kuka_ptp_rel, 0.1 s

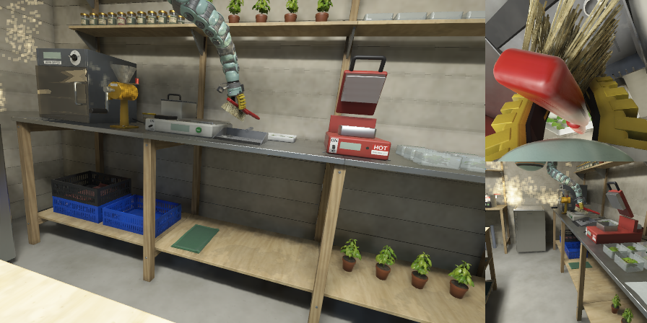R joints -29 -5 34 16 64 -18 32, 537 -186 1027, 23 -18 -96, 41 91 -7, 36. Torso joints 948. Camera -649 -575 1008, 94 27 -20, 29 -95 8

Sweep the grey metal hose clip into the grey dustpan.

PTP_REL {A1 0.03, A2 0.01, A3 0.01, A4 -0.15, A5 0.38, A6 0.07, A7 -0.72}
GRIP(0.0)
